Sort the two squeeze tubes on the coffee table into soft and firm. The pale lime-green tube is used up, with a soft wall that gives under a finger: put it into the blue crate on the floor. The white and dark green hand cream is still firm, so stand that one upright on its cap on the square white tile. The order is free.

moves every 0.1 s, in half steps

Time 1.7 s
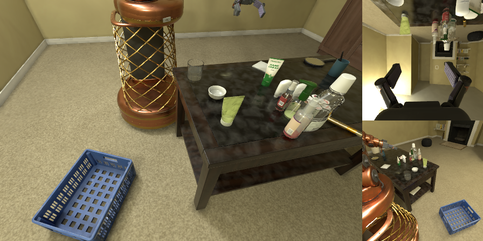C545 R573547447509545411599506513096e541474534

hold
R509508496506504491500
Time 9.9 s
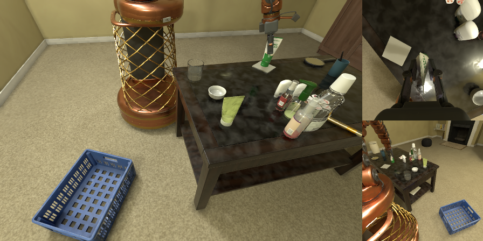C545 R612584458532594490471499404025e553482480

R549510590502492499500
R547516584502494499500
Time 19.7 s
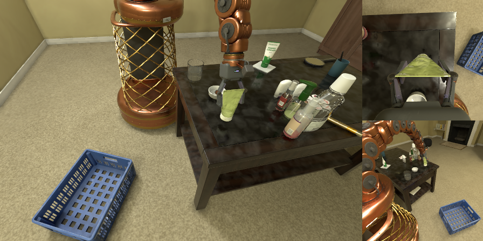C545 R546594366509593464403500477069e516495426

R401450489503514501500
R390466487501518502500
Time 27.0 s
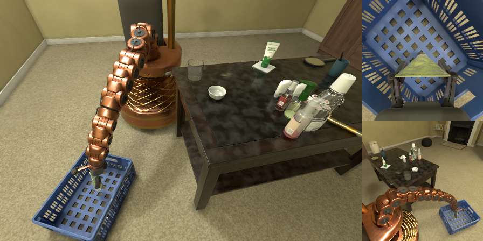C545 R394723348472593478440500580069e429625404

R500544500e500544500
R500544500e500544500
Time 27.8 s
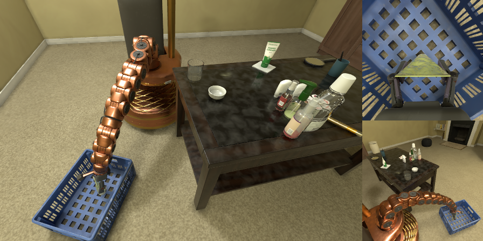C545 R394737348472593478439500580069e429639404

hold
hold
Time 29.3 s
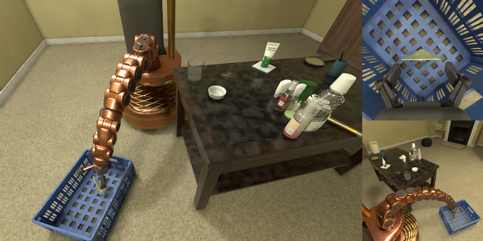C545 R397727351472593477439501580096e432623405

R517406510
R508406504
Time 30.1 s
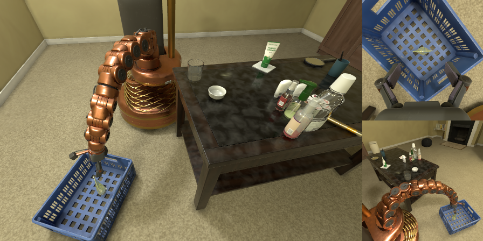C545 R400697353472593478440501580096e432597409

hold
hold
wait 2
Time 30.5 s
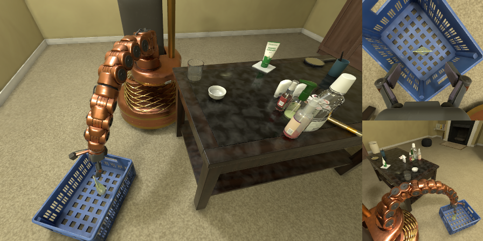C545 R400697353472593478440500580096e432597409

R502498499
hold
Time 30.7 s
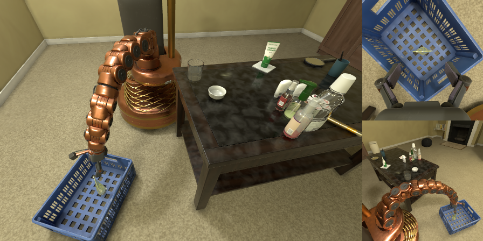C545 R400697353472593478440500580096e432597409

R500498500
hold
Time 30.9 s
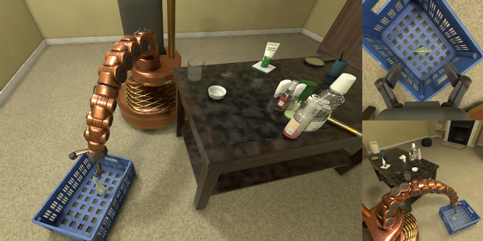C545 R400696353472593478440500580096e432597409

hold
hold
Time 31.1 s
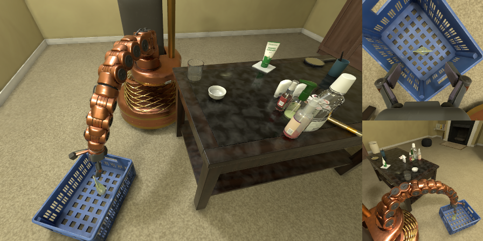C545 R400696353472593478440500580096e432597409

hold
hold
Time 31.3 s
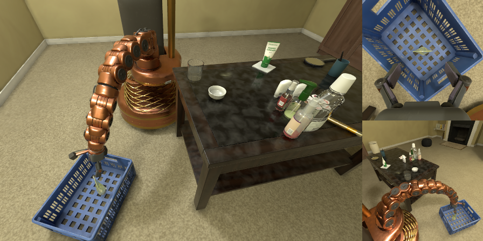C545 R400696353472593478440500580096e432597409

done
